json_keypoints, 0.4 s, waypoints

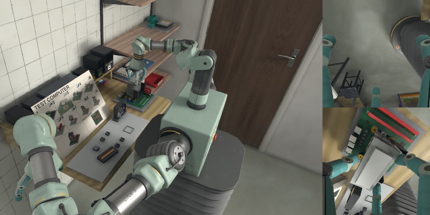R 497 -489 159, 4 -1 -100, -100 3 -4, 71, tips 0 -43 147, 37 23 146, -37 23 147. L 329 427 307, 0 0 -100, 30 -95 0, 142, tips 0 82 147, 71 -41 147, -71 -41 147. Base. Camera -89 765 1011, 24 -76 -60, -92 -38 12
{"right": {"points": [492.2, -488.0, 279.3, 542.2, -489.8, 161.2, 451.5, -487.5, 157.6], "thumb": [0.0, -43.2, 146.9], "index": [36.8, 22.7, 146.5], "middle": [-37.2, 22.8, 146.6]}, "left": {"points": [329.3, 426.8, 427.5, 353.1, 349.6, 307.3, 304.3, 504.2, 307.7], "thumb": [0.0, 82.0, 146.6], "index": [71.1, -41.1, 146.5], "middle": [-71.1, -41.0, 146.5]}, "base": [0.0, 0.0, 0.000]}

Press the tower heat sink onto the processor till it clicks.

{"right": {"points": [493.3, -488.1, 300.7, 543.1, -489.9, 182.6, 453.1, -487.5, 179.0], "thumb": [0.0, -43.2, 147.0], "index": [36.9, 21.2, 146.5], "middle": [-37.7, 21.0, 146.4]}, "left": {"points": [329.3, 427.1, 427.4, 353.1, 349.7, 307.4, 304.3, 504.3, 307.5]}}
